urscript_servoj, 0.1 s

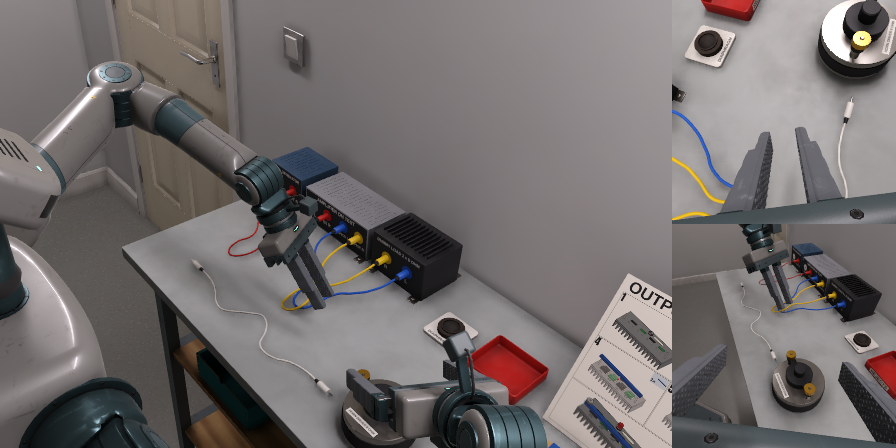R joints 25 60 14 130 -67 84 -8, 451 -281 291, 32 78 -53, 89 -44 -10, 128. L joints 104 38 -109 117 -95 48 19, 588 54 120, 23 -44 -87, -89 -46 0, 27. Torso joints 694. Base. Camera -30 -678 974, 54 61 -58, 77 -64 3
servoj([0.4416, 1.0439, 0.2502, 2.2750, -1.1705, 1.4647, -0.1334]) # right
rq_move(0) # right
servoj([1.8102, 0.6664, -1.8955, 2.0493, -1.6548, 0.8318, 0.3301]) # left
rq_move(201) # left
set_torso([0.694])
set_base([0.000, 0.000, 0.0000])

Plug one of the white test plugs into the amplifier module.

servoj([0.4399, 1.0431, 0.2509, 2.2752, -1.1713, 1.4646, -0.1342]) # right
servoj([1.7646, 0.6257, -1.8967, 2.0689, -1.6082, 0.7956, 0.1379]) # left
